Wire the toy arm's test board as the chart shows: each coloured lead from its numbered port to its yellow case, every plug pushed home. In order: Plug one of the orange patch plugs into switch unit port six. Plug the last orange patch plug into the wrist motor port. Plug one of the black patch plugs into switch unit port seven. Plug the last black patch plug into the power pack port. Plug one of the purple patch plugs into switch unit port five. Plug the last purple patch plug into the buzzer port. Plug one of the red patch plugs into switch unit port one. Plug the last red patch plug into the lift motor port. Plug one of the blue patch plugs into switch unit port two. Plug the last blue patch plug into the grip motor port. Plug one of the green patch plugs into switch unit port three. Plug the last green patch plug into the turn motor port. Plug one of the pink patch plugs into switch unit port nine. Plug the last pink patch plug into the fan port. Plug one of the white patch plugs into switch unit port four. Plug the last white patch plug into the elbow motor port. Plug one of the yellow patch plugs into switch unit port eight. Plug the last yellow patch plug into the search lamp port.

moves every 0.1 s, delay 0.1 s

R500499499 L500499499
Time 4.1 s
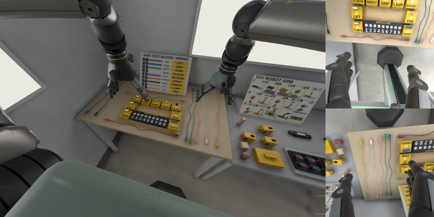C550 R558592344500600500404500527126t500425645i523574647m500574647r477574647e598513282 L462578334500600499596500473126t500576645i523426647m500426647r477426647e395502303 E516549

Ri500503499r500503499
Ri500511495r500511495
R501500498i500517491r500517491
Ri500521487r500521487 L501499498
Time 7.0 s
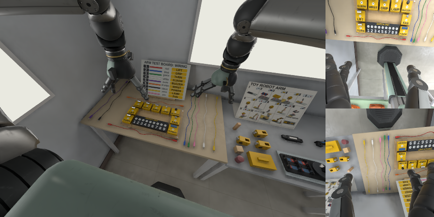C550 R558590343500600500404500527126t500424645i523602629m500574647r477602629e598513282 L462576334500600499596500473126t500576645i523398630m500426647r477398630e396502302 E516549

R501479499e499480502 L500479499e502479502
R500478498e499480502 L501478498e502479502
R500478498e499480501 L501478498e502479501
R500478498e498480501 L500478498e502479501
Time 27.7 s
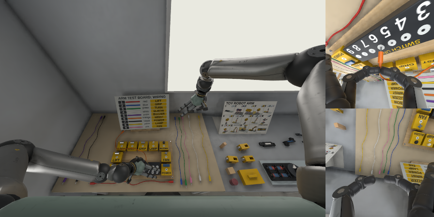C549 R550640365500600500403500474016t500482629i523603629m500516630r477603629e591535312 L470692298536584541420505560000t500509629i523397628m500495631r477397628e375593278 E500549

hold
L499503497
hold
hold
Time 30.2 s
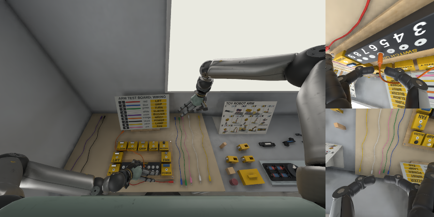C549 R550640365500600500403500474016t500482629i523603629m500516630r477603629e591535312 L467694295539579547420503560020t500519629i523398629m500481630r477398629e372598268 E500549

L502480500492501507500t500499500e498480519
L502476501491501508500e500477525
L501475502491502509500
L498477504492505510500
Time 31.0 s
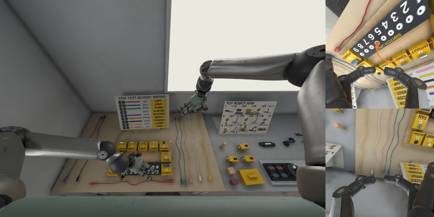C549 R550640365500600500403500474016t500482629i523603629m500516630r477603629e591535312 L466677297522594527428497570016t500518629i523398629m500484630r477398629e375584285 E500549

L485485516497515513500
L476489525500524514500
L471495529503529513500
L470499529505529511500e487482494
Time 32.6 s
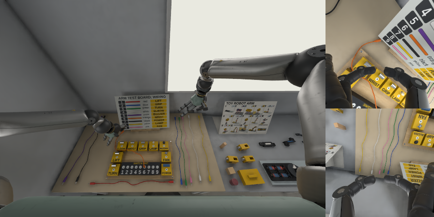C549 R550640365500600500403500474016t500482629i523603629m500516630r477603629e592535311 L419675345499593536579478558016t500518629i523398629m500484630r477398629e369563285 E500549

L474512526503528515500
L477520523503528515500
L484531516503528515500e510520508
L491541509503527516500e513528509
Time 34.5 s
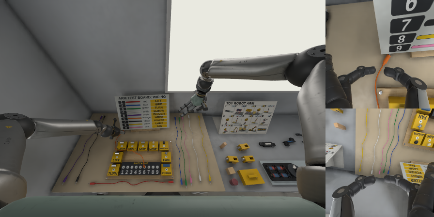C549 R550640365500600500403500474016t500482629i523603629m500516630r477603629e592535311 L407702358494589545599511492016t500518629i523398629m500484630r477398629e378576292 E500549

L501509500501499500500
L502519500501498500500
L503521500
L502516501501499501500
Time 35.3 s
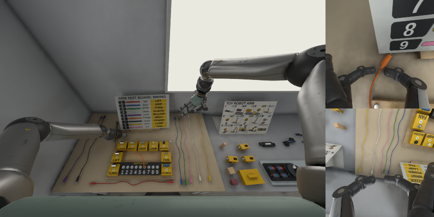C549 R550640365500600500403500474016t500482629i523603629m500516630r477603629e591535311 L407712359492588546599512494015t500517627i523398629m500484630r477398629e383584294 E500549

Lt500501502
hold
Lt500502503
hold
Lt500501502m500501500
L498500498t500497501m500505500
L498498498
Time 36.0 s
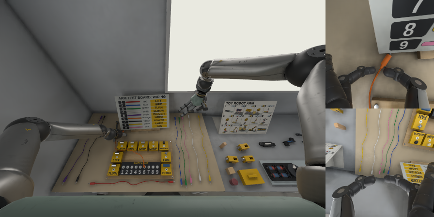C549 R550640365500600500403500474016t500482629i523603629m500516630r477603629e591535312 L407712359492588546599512494014t500516628i523398629m500485630r477398629e383584294 E500549

L498498498t500496501m500505500
L500499498500500500500t500497501m500505500
L500500498t500497500m500505500
Lt500497500m500505500
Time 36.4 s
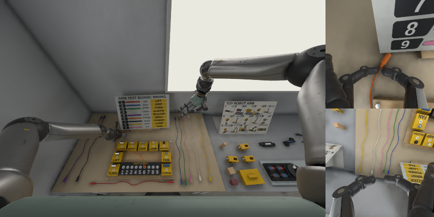C549 R550640365500600500403500474016t500482629i523603629m500516630r477603629e592535311 L407712358492589546599512494004t500513629i523398629m500491630r477398629e383583293 E500549

Lt500496500m500505500
L500498499t500501500m500505500
L498495496m500505500
L496490493t500500499m500503500
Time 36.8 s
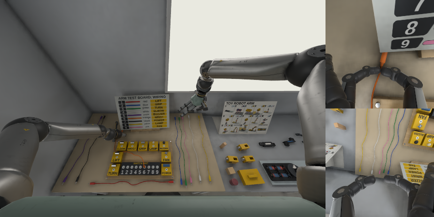C549 R550640365500600500403500474016t500482629i523603629m500516630r477603629e592535311 L407712358492589546599512494000t500511629i523398629m500495631r477398629e383583293 E500549

L495482492t500493496i500502502m500509493r500502502
L496475492t500486492i500505504m500517486r500505504
L495472490t500483489i500506505m500522480r500506505
L494473489t500483489i500506505r500506505
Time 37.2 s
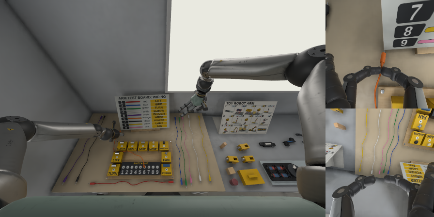C549 R550640365500600500403500474016t500482629i523603629m500516630r477603629e592535311 L405703355492588546599512494000t500511629i523401632m500497631r477401632e378578290 E500549

L495478490i500506505m500523481r500506505
L497485493i500507505r500507505
L499493497i500507504m500524480r500507504
L500497499t500483488i500507504r500507504
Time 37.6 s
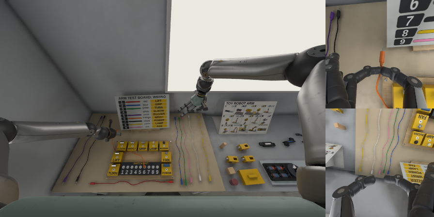C549 R550640365500600500403500474016t500482629i523603629m500516630r477603629e592535311 L403696352492588546599512494000t500510629i523408637m500496631r477408637e371572286 E500549

Li500507504r500507504
Li500507504r500507504
Li500493496r500493496
Li500485490r500485490
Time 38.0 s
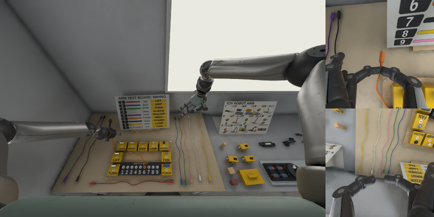C549 R550640365500600500403500474016t500482629i523603629m500516630r477603629e592535311 L403695352492589546599512494000t500510630i523416642m500496631r477416642e371571285 E500549

hold
Li500488490r500488490
hold
hold
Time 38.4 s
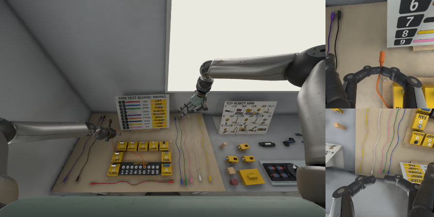C549 R550640365500600500403500474016t500482629i523603629m500516630r477603629e592535311 L403695352492589546599512494000t500510630i523399631m500496631r477399631e371571285 E500549

hold
hold
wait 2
L502482491495495496500
L504464481489490492500
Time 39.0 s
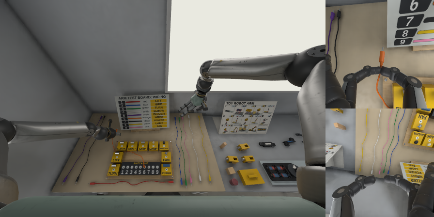C549 R550640365500600500403500474016t500482629i523603629m500516630r477603629e592535311 L403695351492589545599511495000t500510630i523396628m500496631r477396628e371571285 E500549

L506453474484486489500e488472490
L508451467479484488500e491471493
L510460459477482488500
L515473453476481490500
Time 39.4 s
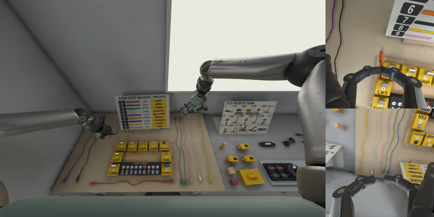C549 R550640365500600500403500474016t500482629i523603629m500516630r477603629e592535311 L406676339501598521599496515000t500509630i523396628m500496631r477396628e366561280 E500549

L529489457476481492500
L544498469475481493500
L554505486475482494500
L559508500475482496500
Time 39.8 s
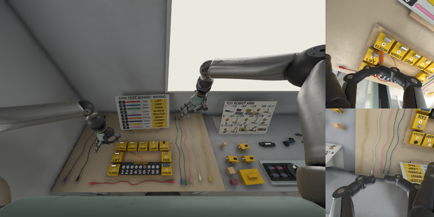C549 R550640366500600500403500474016t500482629i523603629m500516630r477603629e592535312 L420672323512599488590495544000t500509630i523396628m500496631r477396628e368559284 E500549

L560516507477484498500e558522552
L553524508481487499500
L532533504489493499500
L513536500496497499500
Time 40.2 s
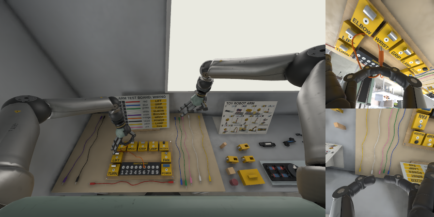C549 R550640365500600500403500474016t500482629i523603629m500516630r477603629e591535311 L442681325520590462578509562000t500509630i523396628m500496631r477396628e389568303 E500549

L501524497
hold
hold
L500499500
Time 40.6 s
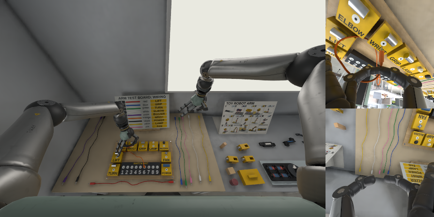C549 R550640365500600500403500474016t500482629i523603629m500516630r477603629e592535311 L444689325521589460577510563000t500509630i523396628m500496631r477396628e396576306 E500549

hold
hold
hold
hold
hold
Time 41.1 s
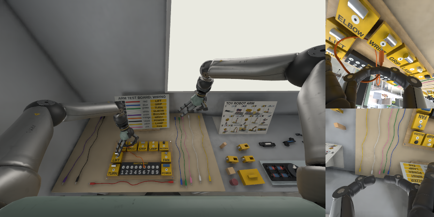C549 R550640365500600500403500474016t500482629i523603629m500516630r477603629e591535311 L444689325521590461577510563000t500509630i523396628m500496631r477396628e396575306 E500549

L498501501497502495500
L497503503495503491500
L499504500497502493500
L502504497
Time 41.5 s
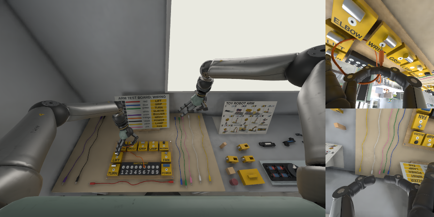C549 R550640365500600500403500474016t500482629i523603629m500516630r477603629e592535311 L443690326527586456580506560000t500509630i523396628m500496631r477396628e398577307 E500549

L503506494
L503506494
L501503497
L499500501
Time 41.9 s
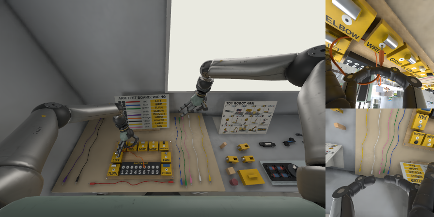C549 R550640365500600500403500474016t500482629i523603629m500516630r477603629e592535311 L444693324527586456580505560000t500509630i523396628m500496631r477396628e398579306 E500549

L496498504500499500500
L494497505500497500500
L493497505500492499500
L493498504499488499500
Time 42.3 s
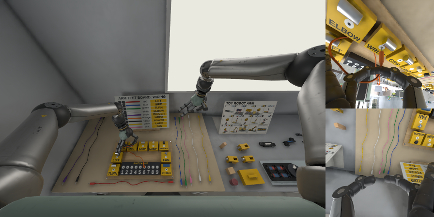C549 R550640365500600500403500474016t500482629i523603629m500516630r477603629e591535311 L443692326529585457578505563000t500509630i523396628m500496631r477396628e398579306 E500549

L496499502499491499500
L498500500
hold
hold
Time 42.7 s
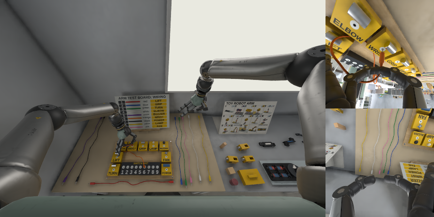C549 R550640365500600500403500474016t500482629i523603629m500516630r477603629e592535311 L441692328535585459571505570000t500509630i523396628m500496631r477396628e395579304 E500549

L498501501499483499500
L495502502498469497500
L492505500499476498500
L494508499
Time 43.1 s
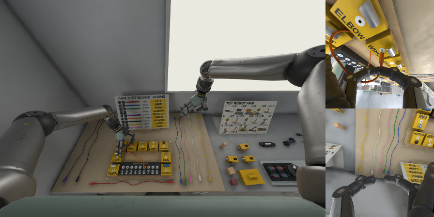C549 R550640365500600500403500474016t500482629i523603629m500516630r477603629e591535311 L440692329546583469550505586000t500509630i523396628m500496631r477396628e387581298 E500549

L499509498
L501509497
L502509496
L501509495
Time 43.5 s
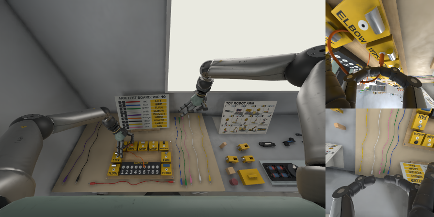C549 R550640365500600500403500474016t500482629i523603629m500516630r477603629e591535312 L440694329547583471547504588000t500509629i523396628m500496631r477396628e386583296 E500549

L501505495
hold
hold
hold
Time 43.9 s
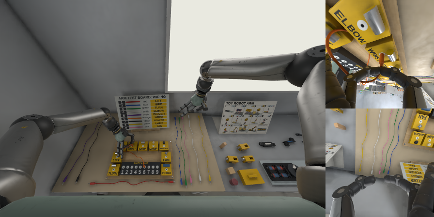C549 R550640365500600500403500474016t500482629i523603629m500516630r477603629e591535312 L440695329547583471547504588000t500509629i523396628m500496631r477396628e386583296 E500549

hold
L500502497t500501500i500501501m500495500r500501501
L500499498t500505500m500490500
L500499499t500510500m500485499
L501498499t500511500m500485499
L501497498t500507500m500494500
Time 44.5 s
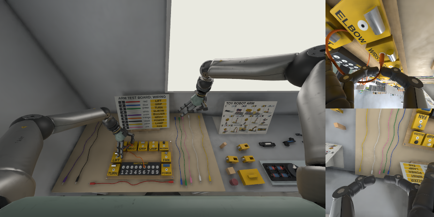C549 R550640365500600500403500474016t500482629i523603629m500516630r477603629e592535311 L440694329547583471547505588007t500513629i523397629m500488630r477397629e386583296 E500549

L501492498501500501500t500502500m500499501
L501475498505499509500t500499500m500502501
L501456498508496517500m500502501
L496444494508489524500
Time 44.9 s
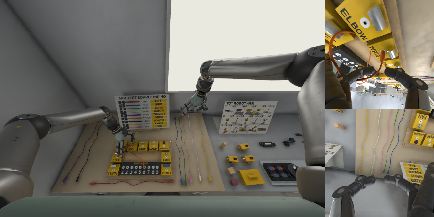C549 R550640365500600500403500474016t500482629i523603629m500516630r477603629e592535311 L440690328543586473546505588019t500519629i523397629m500482631r477397629e383580294 E500549

L487443489505480527500m500501500e483465493
L471458482498474519500e482474487
L457478475492470510500
L448493471489467506500
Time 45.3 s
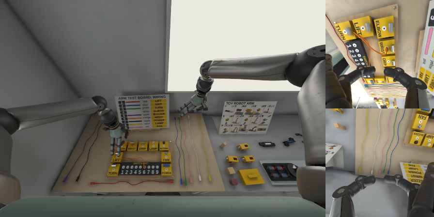C549 R550640365500600500403500474016t500482629i523603629m500516630r477603629e591535312 L433669325517598486520510597017t500518629i523397629m500484631r477397629e373567289 E500549

L446501471489468505500
L447503471489468505500
L448503470489468506500
L449502470489469506500
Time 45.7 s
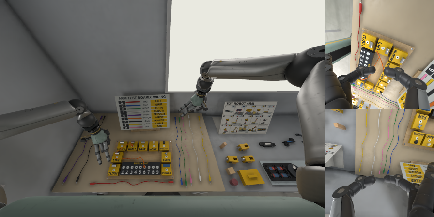C549 R550640365500600500403500474016t500482629i523603629m500516630r477603629e592535311 L411668313517596479471526592016t500518629i523397629m500484631r477397629e363565274 E500549

L449503470489469507500
L448503471489469508500
L449503471489469508500
L449504471488469509500
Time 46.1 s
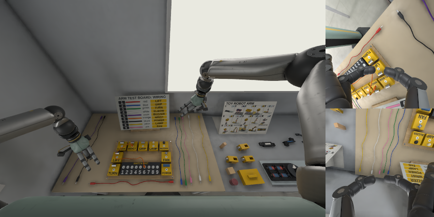C549 R550640365500600500403500474016t500482629i523603629m500516630r477603629e592535312 L388669300519594472430533563016t500518629i523397629m500484631r477397629e357563261 E500549

L450507472488470510500
L454517474488471511500
L461530478488471511500
L476545486489471511500e511523527
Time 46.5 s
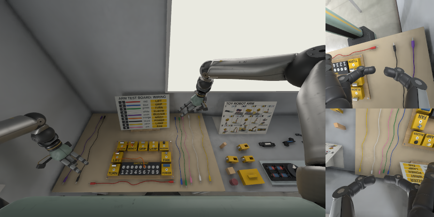C549 R550640366500600500403500474016t500482629i523603629m500516630r477603629e592535312 L367674289521591464406529518016t500518629i523397629m500484631r477397629e355564256 E500549

L489555493490473511500e518531536
L497553498492481509500
L500545498496489506500
L501526498499495503500
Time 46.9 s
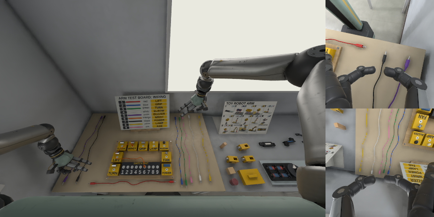C549 R551640365500600500403500474016t500482629i523603629m500516630r477603629e592535311 L360695284523588458404515478016t500518629i523397629m500484631r477397629e362576268 E500549

hold
L501499499
hold
hold
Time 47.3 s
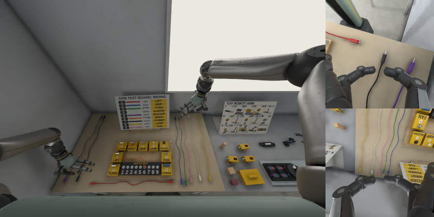C549 R550640365500600500403500474016t500482629i523603629m500516630r477603629e592535311 L359702284523588458404512474016t500518629i523397629m500484631r477397629e365581271 E500549

hold
hold
L502508499
L502517498
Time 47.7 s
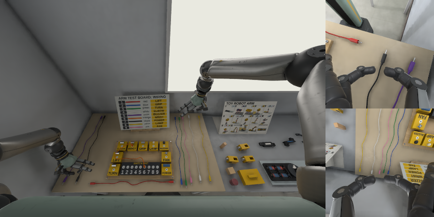C549 R550640365500600500403500474016t500482629i523603629m500516630r477603629e592535311 L359702284522588458404512474016t500518629i523397629m500484631r477397629e365581271 E500549

L502519498500500499500
L501516499
L501513499501500500500
L501510500
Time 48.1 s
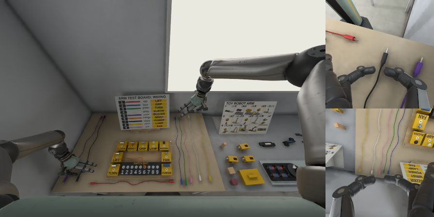C549 R550640365500600500403500474016t500482629i523603629m500516630r477603629e592535311 L360709284524588458404513474016t500518629i523397629m500484631r477397629e370588274 E500549

hold
L502502500
Lt500502503
hold
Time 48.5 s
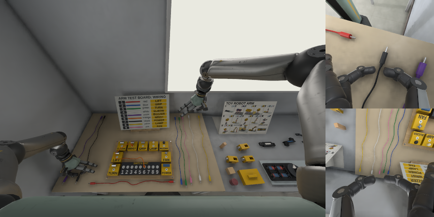C549 R550640366500600500403500474016t500482629i523603629m500516630r477603629e591535312 L359712284523588459404512473015t500516627i523397629m500484631r477397629e371590275 E500549

hold
Lt500503504
Lt500501503m500502500
L503499500t500497502m500505500
L504498500m500505500
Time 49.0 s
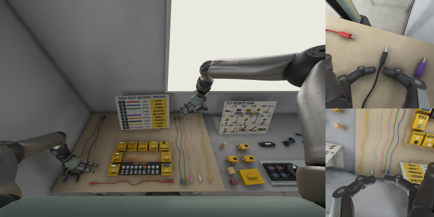C549 R550640366500600500403500474016t500482629i523603629m500516630r477603629e591535312 L359712284523588459404512473014t500516628i523397629m500484631r477397629e371590275 E500549

Lt500496501m500505500
L502499498t500497501m500505500
L502500498t500497501m500505500
Lt500497501m500505500
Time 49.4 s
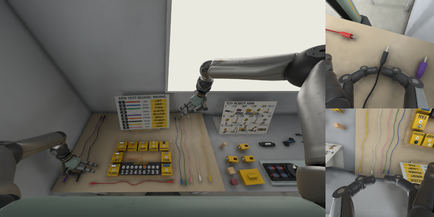C549 R550640365500600500403500474016t500482629i523603629m500516630r477603629e592535311 L360712284523588459404513474004t500512629i523397629m500490631r477397629e371589274 E500549

Lt500497501m500505500
L502498499t500497500m500505499
L502495499t500496500m500506499
L501491499t500495500m500506499
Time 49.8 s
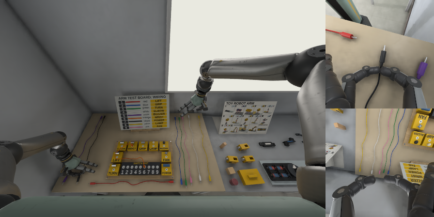C549 R550640365500600500403500474016t500482629i523603629m500516630r477603629e592535312 L360711284523588459404513474000t500510629i523397629m500494632r477397629e371589274 E500549

L501482501t500497498i500500501m500506496r500500501
L501474504t500490493i500503503m500516488r500503503
L501470509t500485488i500506505m500525480r500506505
L501472511t500483487i500506505m500527477r500506505
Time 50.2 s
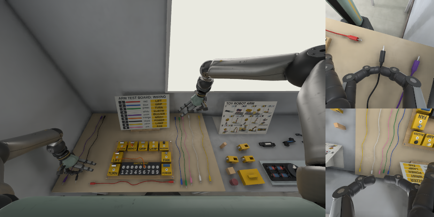C549 R550640365500600500403500474016t500482629i523603629m500516630r477603629e592535311 L360703286523588459404513474000t500509630i523398630m500495632r477399630e367583272 E500549

L502478510i500506505m500526478r500506505
L501485506i500506505r500506505
L501492502i500507505r500507505
Li500507505r500507505
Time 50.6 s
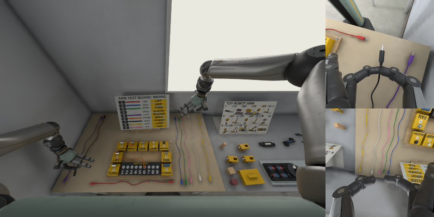C549 R550640365500600500403500474016t500482629i523603629m500516630r477603629e592535311 L360695290523588459404513474000t500508630i523406636m500495632r477406636e365578272 E500549

Li500507504r500507504
Li500507504r500507504
Li500506503r500506503
Li500491494r500491494
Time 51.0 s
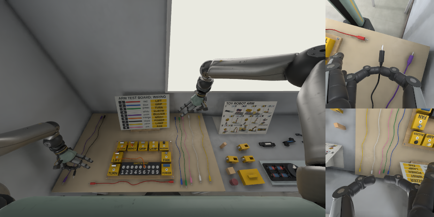C549 R550640365500600500403500474016t500482629i523603629m500516630r477603629e592535311 L360695290523588459404513474000t500508630i523414641m500495632r477414641e365578272 E500549

Li500486490r500486490
Li500486490r500486490
Li500489491r500489491
Li500493494r500493494
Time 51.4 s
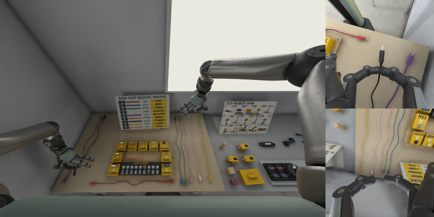C549 R550640365500600500403500474016t500482629i523603629m500516630r477603629e592535311 L360695290523588459404513474000t500508630i523402633m500495632r477402633e365578272 E500549

hold
hold
hold
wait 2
L505484490504505500500
